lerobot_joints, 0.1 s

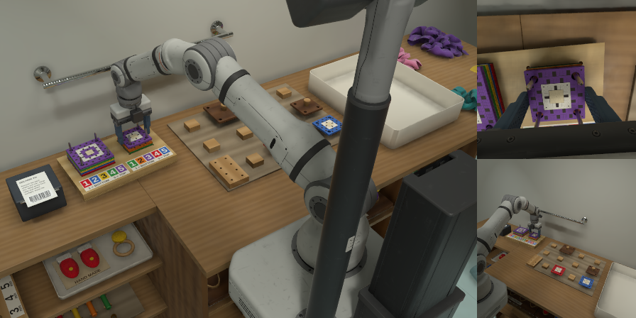R joints -13 63 58 -1 56 9, 764 155 62, 5 0 -100, 6 -100 0, 79. Torso joints 490. Base. Camera -419 578 994, 63 -43 -64, -55 -83 2
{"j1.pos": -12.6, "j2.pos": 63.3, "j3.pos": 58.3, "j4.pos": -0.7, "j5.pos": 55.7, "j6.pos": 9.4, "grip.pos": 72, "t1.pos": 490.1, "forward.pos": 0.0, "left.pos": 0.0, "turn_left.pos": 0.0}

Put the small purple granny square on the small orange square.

{"j1.pos": -12.6, "j2.pos": 63.9, "j3.pos": 58.2, "j4.pos": -0.7, "j5.pos": 55.0, "j6.pos": 9.4, "grip.pos": 62, "t1.pos": 490.2, "forward.pos": -0.1, "left.pos": 0.0, "turn_left.pos": 0.0}
